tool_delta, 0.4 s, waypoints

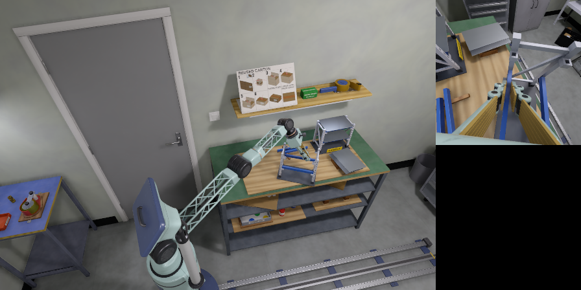R 551 1513 1433, 52 84 -17, -32 1 -95, 11. Base. Camera 1678, -5 68 73, 100 8 0

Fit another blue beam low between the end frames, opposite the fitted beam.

R496500505500500500489 B500500500
